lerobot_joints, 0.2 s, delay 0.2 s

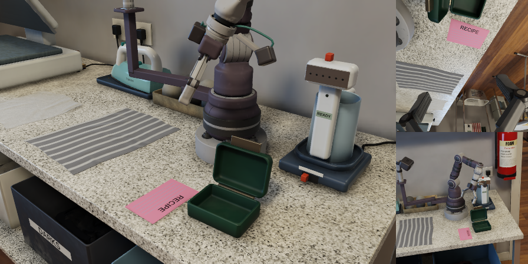R joints -52 13 -6 101 64 65 -135, 213 55 220, 16 -42 -90, 85 52 -9, 92. Camera 647 441 417, -69 -58 -43, -64 77 0
{"j1.pos": -52.2, "j2.pos": 12.6, "j3.pos": -6.1, "j4.pos": 101.1, "j5.pos": 63.6, "j6.pos": 64.6, "j7.pos": -135.4, "grip.pos": 100}

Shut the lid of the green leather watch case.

{"j1.pos": -33.9, "j2.pos": 6.6, "j3.pos": 2.0, "j4.pos": 107.3, "j5.pos": 18.5, "j6.pos": 69.4, "j7.pos": -104.5, "grip.pos": 100}
